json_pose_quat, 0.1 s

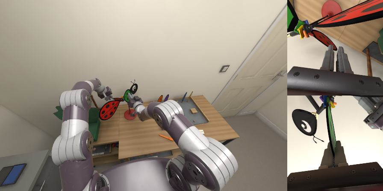R 576 0 421, 94 34 -3, -30 88 36, 7. L 646 168 347, 30 -23 -93, -18 94 -29, 12. Base. Camera 24 -13 934, 71 -12 -69, -17 -99 0
{"right": {"position": [0.576, 0.000, 0.421], "rotation": [0.651, 0.010, 0.719, 0.244], "gripper": 0.007}, "left": {"position": [0.646, 0.168, 0.347], "rotation": [0.140, -0.113, 0.975, -0.133], "gripper": 0.012}, "base": [0.000, 0.000, 0.000]}

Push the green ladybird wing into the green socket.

{"right": {"position": [0.568, -0.011, 0.404], "rotation": [0.680, 0.022, 0.676, 0.282], "gripper": 0.000}, "left": {"rotation": [0.140, -0.113, 0.975, -0.132]}}
